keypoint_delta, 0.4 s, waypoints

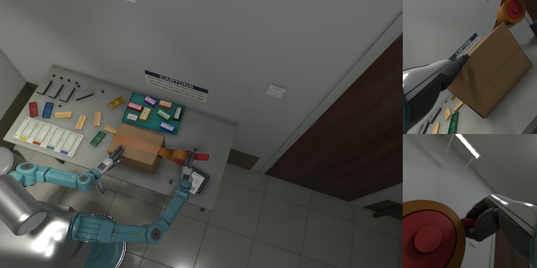R 69 1493 534, 30 0 95, -2 -100 1, 17, tips 5 27 123, 21 55 123, 4 64 126. L -354 1624 519, 25 89 38, -47 46 -76, 30, tips 56 -104 75, 27 -143 97, 4 -153 102. Base. Camera 1758, 7 91 40, 100 -8 0

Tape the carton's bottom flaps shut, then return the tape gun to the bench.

R499499502499485500501515499t520530489i499495498m500487495 L502512506495498497483516476t500499500i500511511m501516515 B500500500
